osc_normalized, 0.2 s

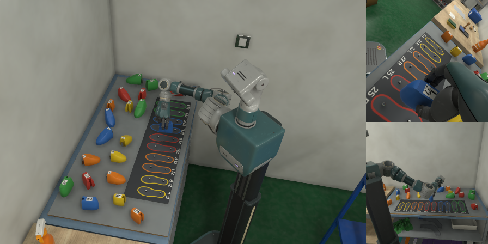R 18 -548 154, 1 0 -100, 66 75 1, 34, tips 15 22 124, 23 71 125, 5 72 125, -10 42 56, -22 42 51. Base. Camera 876 605 1519, -47 -56 -68, -80 60 7

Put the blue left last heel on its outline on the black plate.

[-0.261, -0.127, -0.021, -0.006, 0.007, -0.055, 0.58, 0.000, 0.000, 0.000, 0.000, 0.000, 0.000, 0.000, 0.000, 0.000, 0.000, 0.000, 0.000, 0.000, 0.000, 0.000, 0.000, 0.000, 0.000]
